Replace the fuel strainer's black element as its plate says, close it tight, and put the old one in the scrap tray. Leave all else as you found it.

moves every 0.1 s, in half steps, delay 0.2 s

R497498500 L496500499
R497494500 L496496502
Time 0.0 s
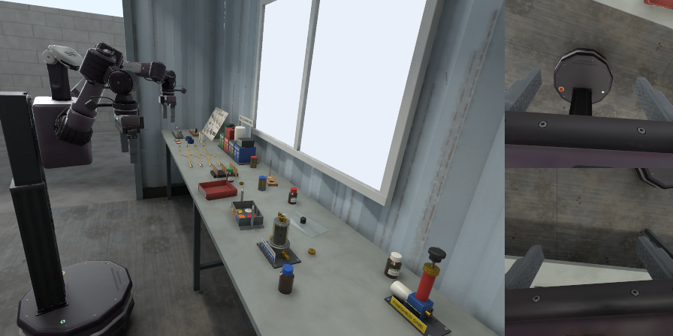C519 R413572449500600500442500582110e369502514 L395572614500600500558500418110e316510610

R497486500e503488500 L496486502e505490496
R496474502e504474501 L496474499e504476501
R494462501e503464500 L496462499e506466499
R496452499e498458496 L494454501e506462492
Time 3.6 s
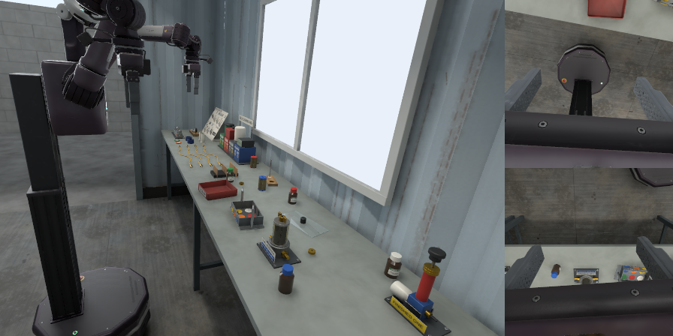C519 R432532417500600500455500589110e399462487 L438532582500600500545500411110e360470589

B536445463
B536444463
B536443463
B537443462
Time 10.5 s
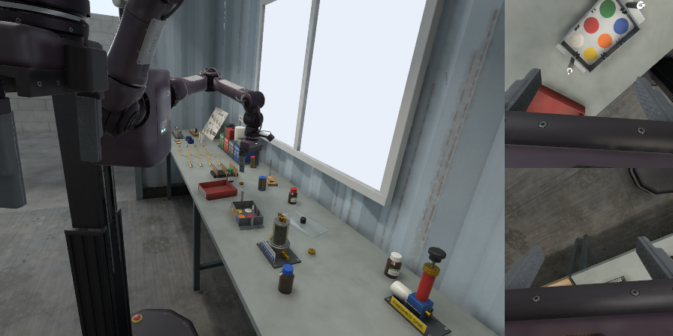C519 R456533311492600499497501600110e461464390 L506604534499600500447500415110e452515580

R473502490497504518500
R470500490496504519500e526518505
R467498490494504521500e527520508
R466496489493506522500e532524507
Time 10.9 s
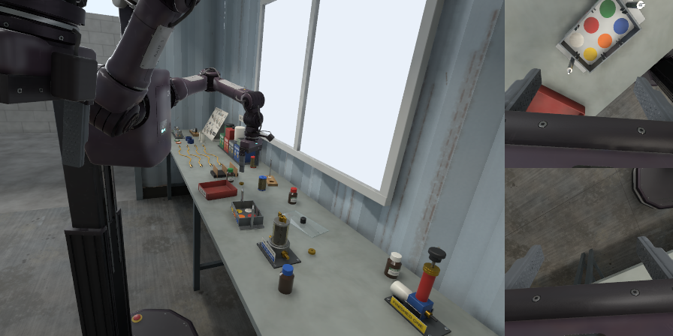C519 R451534309480598496500504600110e467468391 L506604534499600500447500415110e452515580

R464494491495506524500
R462490491494506525500
R460486490492506527500
R462484491493506530500
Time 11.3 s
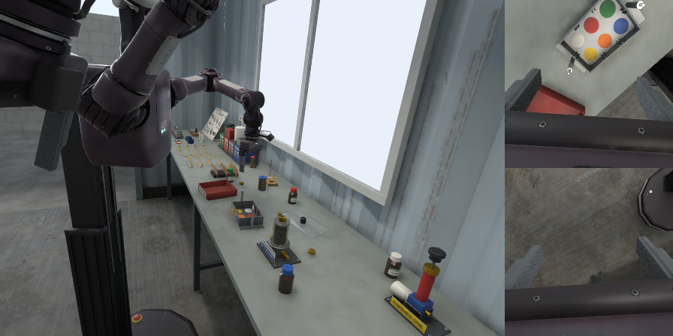C519 R443532306461592493503509600110e474474391 L506604534499600500447500415110e452515580

R460478493493508530500e536538505
R459472494492508531500e532538507
R460468497490508533500e537546508
R463464500492508534500e539554504
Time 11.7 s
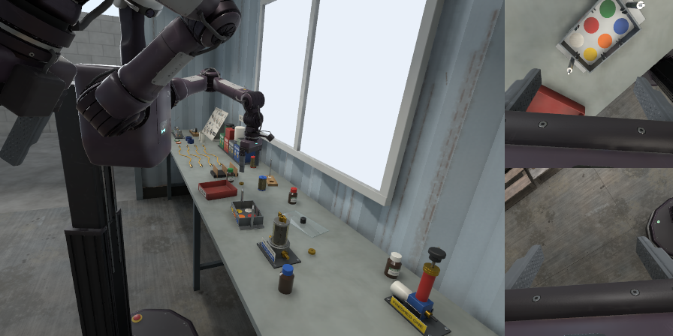C519 R434528304441580490506516598110e483483392 L506604534499600500447500415110e452515580

R466458502491508536500e538558503
R470452503490510537500e535562504
R477448508490510537500e532564504
R482444511490510537500e530568503
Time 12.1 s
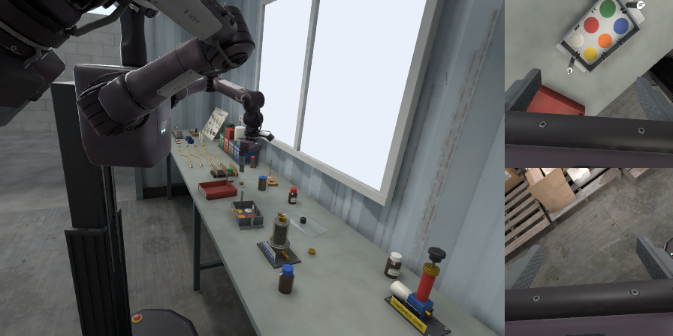C519 R428520305423563490507524597110e491495392 L506604534499600500447500415110e452515580

R486440515488510539500e528572503
R496438519488510539500e526578505
R506436522487510540500e521582506
R514436525486510539500e518582503
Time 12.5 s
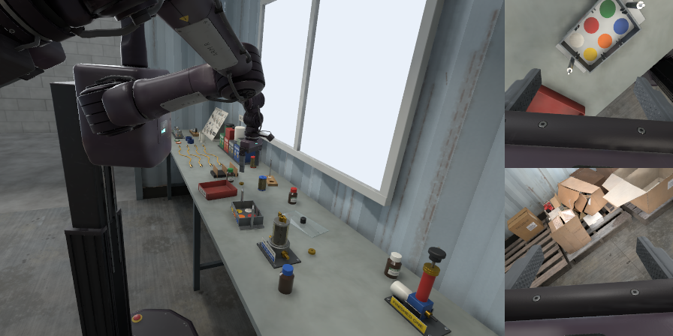C519 R425507307408537492506534594110e497511393 L506604534499600500447500415110e452515580

R523436530484510541500e510586503
R532440534484510541500e503590502
R541444538483508540500e498592503
R550448543482508541500e492594504
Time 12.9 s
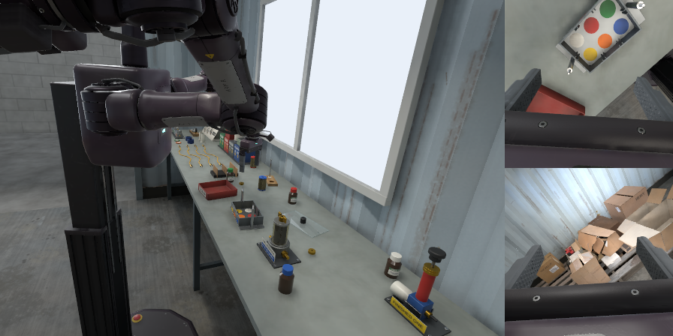C519 R430493313400507497500546589110e499530393 L506604534499600500447500415110e452515580

R560456547482508541500e485596504
R566466552480506540500e480594503
R572476554478504539500
R578486556478504539500
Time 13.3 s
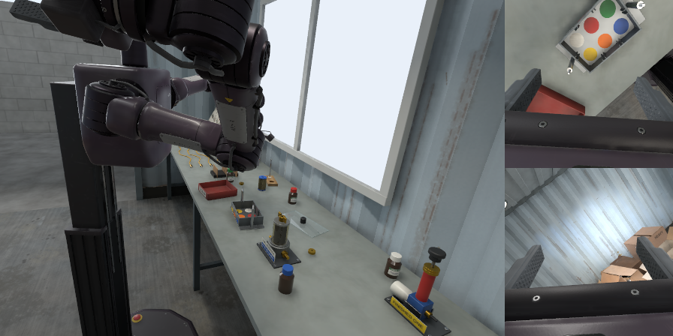C519 R445482325404472505487558580110e496550394 L506604534499600500447500415110e452515580

R582498557477502538500
R583510560478500536500e450586500
R582522561478498536500e444582501
R580536563478496536500e437580498
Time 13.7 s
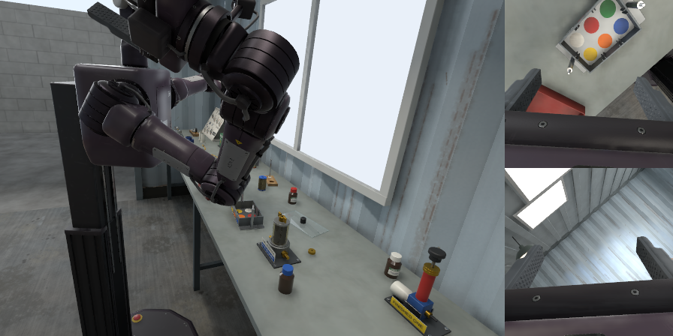C519 R464481338416448512470565570110e487570394 L506604534499600500447500415110e452515580

R578548563478494536500e428576496
R572560564479492534500e422570494
R563572562480490533500e418564493
R554580561482488534500
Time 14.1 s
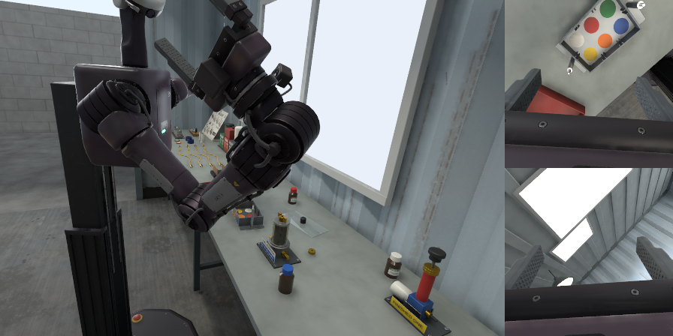C519 R481492352432429518448564556110e471587394 L506604534499600500447500415110e452515580

R546588559485484534500
R534596558488482533500
R524600555488482533500
R514602555490482533500e402524484
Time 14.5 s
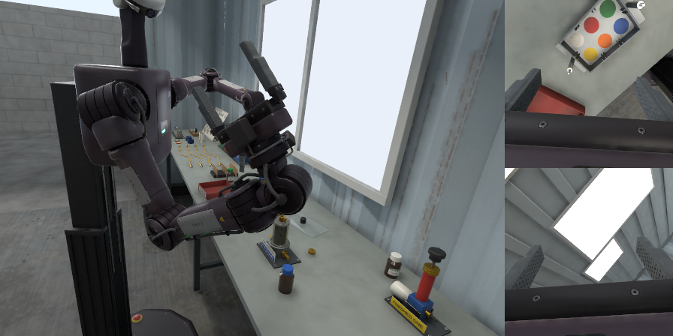C519 R492509364448417520429555543110e450599395 L506604534499600500447500415110e452515580

R504604555493480532500e403516482
R502604564495476534500e404508475
R520584587492478531500
R544540605486486519500
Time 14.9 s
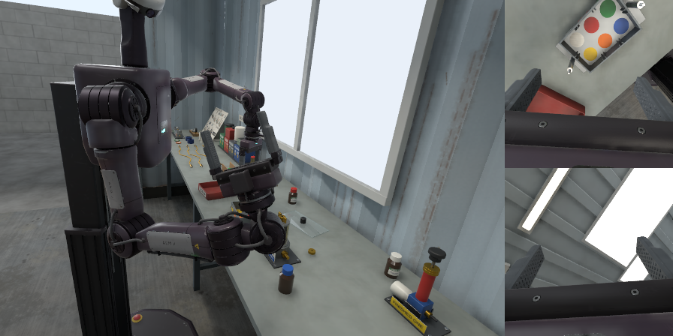C519 R495532377468407518411536528110e427603392 L506604535499600500447500415110e452515580

R562498611479494504500
R568474609474502495500
R566466605470510490500
R557468600468516489500
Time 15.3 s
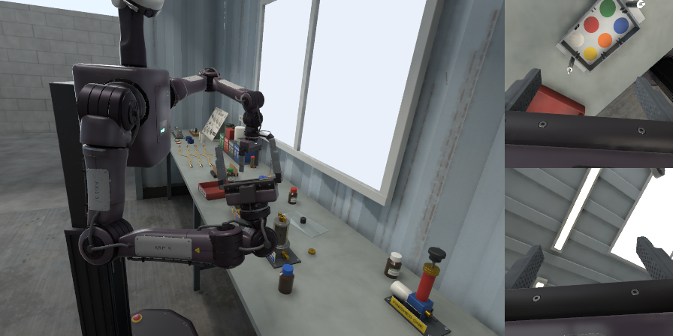C519 R505539400477406526405528515110e432600379 L506604535499600500447500415110e452515580

R550474593467520488500
R546486582466522485500e574440435
R547496570465522486500e567434438
R548504563464520491500e561434448
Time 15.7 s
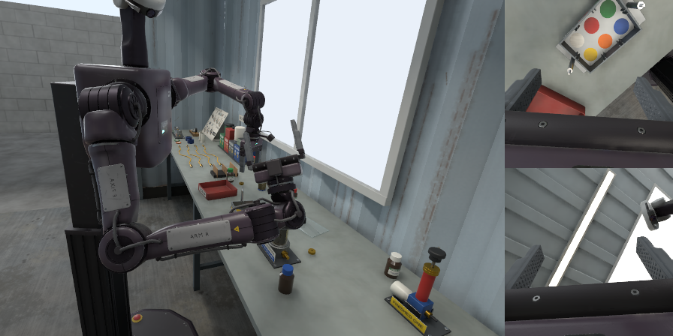C519 R519534424473419553411542519110e449590365 L506604535499600500447500415110e452515580

R545508564465514494500e556436462
R540512570465506504500e555440476
R532512581464496515500e556446489
R521516598462486524500e559454504
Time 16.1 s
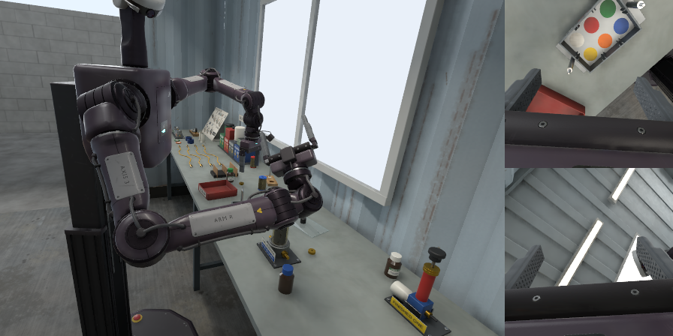C519 R527537437475435572415550516110e461577357 L506604534499600500447500415110e452515580

R508520613459476532500e563458520
R492524624456472539500e563460530
R478530629452470541500e564458535
R465538624446470539500e563454540
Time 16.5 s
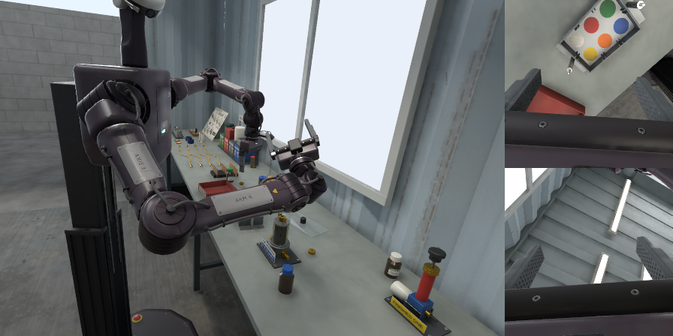C519 R531543460475453585406532490110e473568360 L506604534499600500447500415110e452515580

R456548615442472537500e559452542
R450556600440476533500e555448544
R452566581437482528500e549446542
R453574562435488524500e546442539
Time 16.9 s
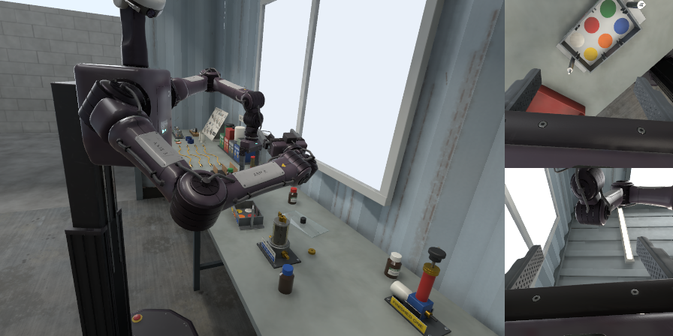C519 R522554487465481592407492463110e485559368 L506604535499600500447500415110e452515580

R458580543434492518500e540442540
R464580525435496514500e534442541
R474582508437500510500e528442539
R480580493439502504500e524442538
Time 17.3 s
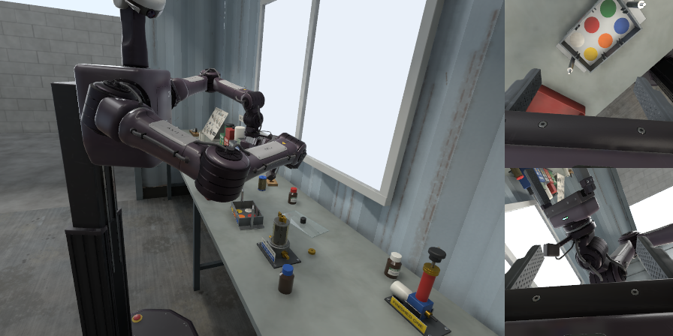C519 R513571500457520588415459468110e493547376 L506604535499600500447500415110e452515580

R490576480440506500500e518444536
R500570467441510498500e518446536
R508564456445512496500e510444533
R514556451449512492500e510448533
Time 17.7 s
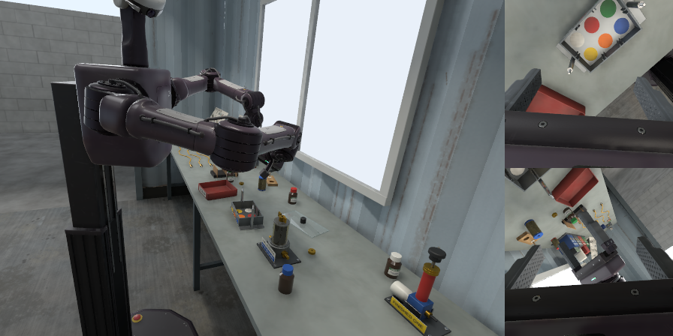C519 R510591497460561569416446498110e497535383 L506604535499600500447500415110e452515580

R521548446453514490500e507452530
R524538441456516489500e503454530
R528530439458516489500e502456527
R530524437462514487500
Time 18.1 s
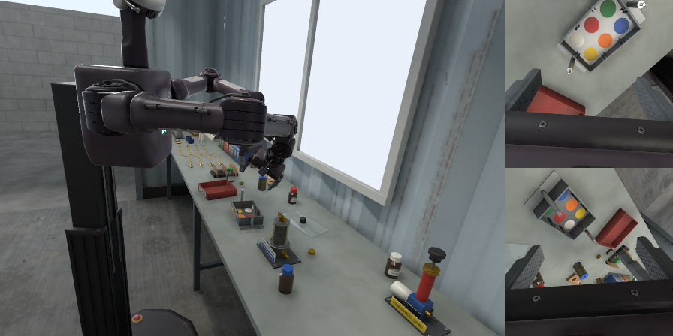C519 R515602485471584545414457526110e498523389 L506604535500600500447500415110e452515580

R532514441465514486500
R530510443468514486500e498466526
R528506446472512487500e498468523
R527500450475512486500e497474518
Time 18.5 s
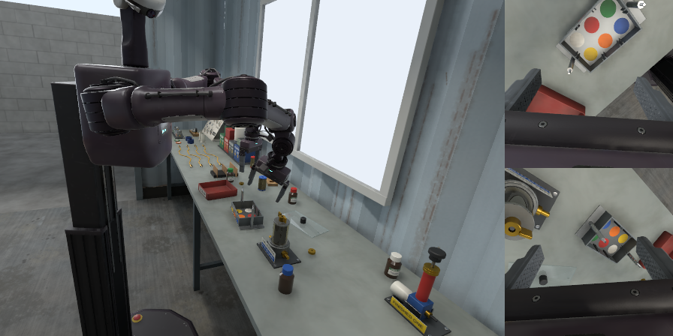C519 R523607472484596523415475546110e498516393 L506604535499600500447500415110e452515580

R525496454480512487500e497478518
R520494460483510490500
R516494465484508491500
R514496471488506493500
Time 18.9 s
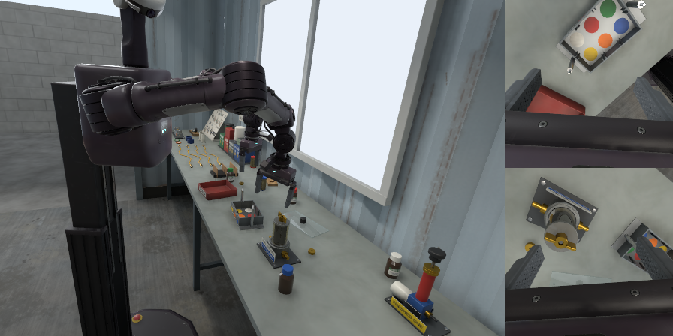C519 R528606463494599509417490555110e497510396 L506604535499600500447500415110e452515580

R511496478492504494500
R505496486494502495500
R500496490
hold
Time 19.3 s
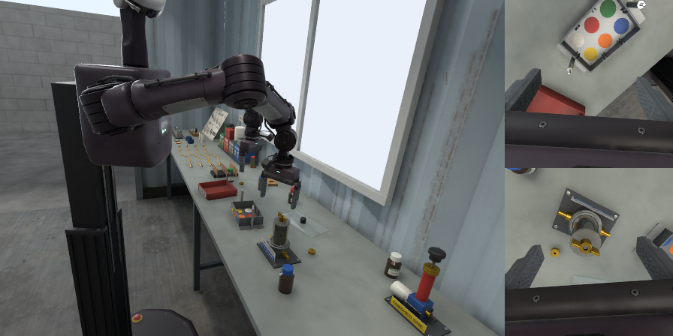C519 R532606458499600501419499559110e497509397 L506604535499600500447500415110e452515580

hold
hold
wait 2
R494498498
hold
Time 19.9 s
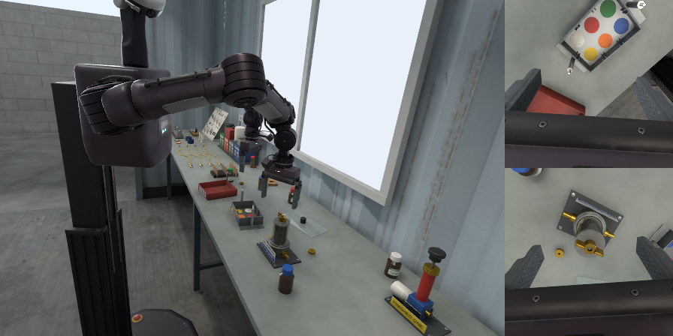C519 R532605457500600500419500559110e497509397 L506604535499600500447500415110e452515580

hold
R498498496500460500460e497488510
R500498497500420500460
R498498499500408500460
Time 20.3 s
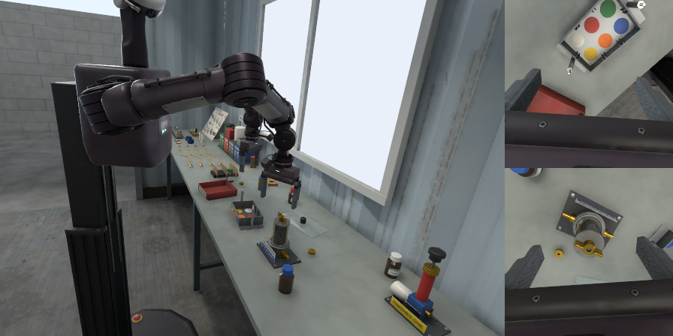C519 R531605457500600500412500548110e496507397 L506604535499600500447500415110e452515580

R496498499501406498500e492474517
R497500498501406498500
R497500498500412500460
R503504502500440500460
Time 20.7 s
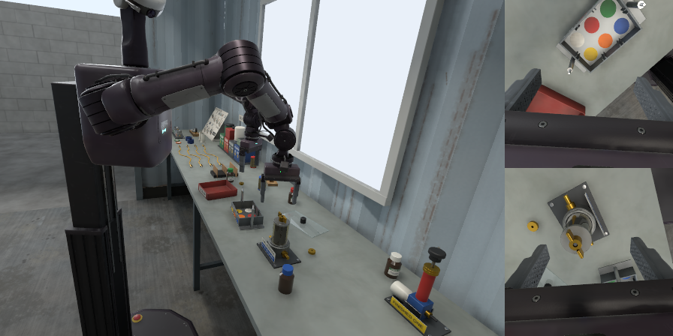C519 R531605457500600500404500470074e494502400 L506604535499600500447500415110e452515580

R508512509500468500464
R514520515500474500500
R516524519501470498500e510530530
R516526519501468498500e508530529
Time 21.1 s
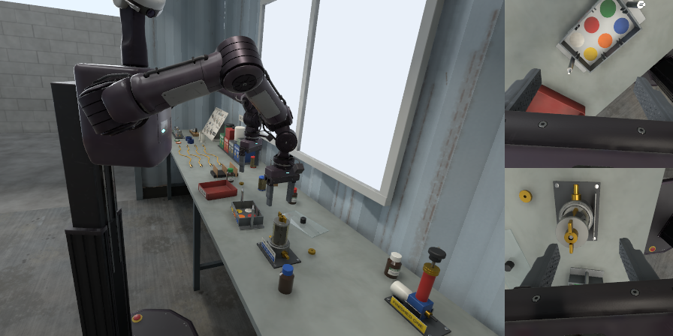C519 R534609460500600500418500443050e494502405 L506604535499600500447500415110e452515580

R515528516501466498500e508532529
R512532511500466500500e509538524
R507534508500470500500e508538519
R502532504501476498500e509538512
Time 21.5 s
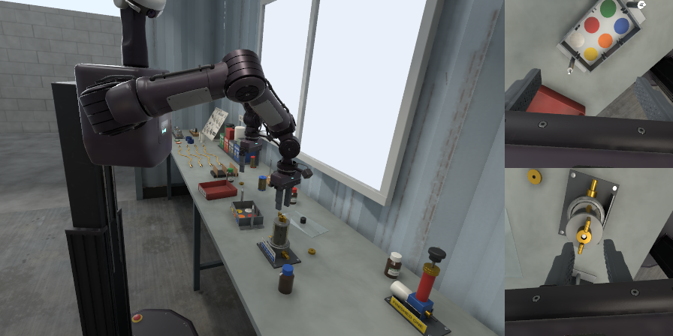C519 R537615464500600500433500426034e496509410 L506604535499600500447500415110e452515580

R500530500500482497500e506530509
R498532496500490500500e504528511
R497530498500490500500e505534506
R497516498500454500500e504526505
